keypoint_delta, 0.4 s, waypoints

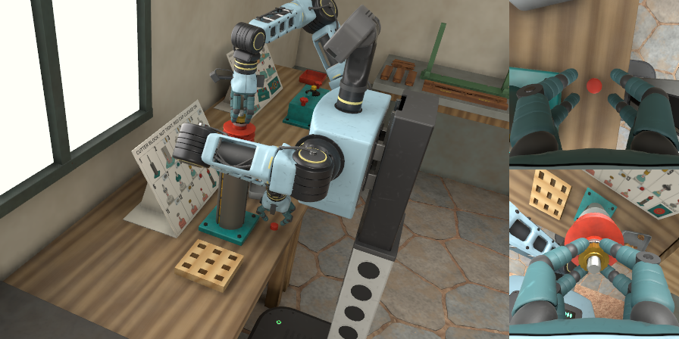R 22 564 1166, 0 100 -1, -13 1 99, 11, tips 20 -13 128, 19 14 129, -19 14 129, -19 -14 130. L 166 901 1171, 12 91 40, 96 0 -28, 39, tips 19 27 131, 19 -27 131, -19 -28 131, -19 27 131. Base. Camera 954, 6 53 85, 99 -11 0

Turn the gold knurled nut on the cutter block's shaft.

R500499499490501512508501490t499516492i500473485m500472485r500530483 L500500500504500499496500501t500501500i500500500m500500500r500501500 B500500500
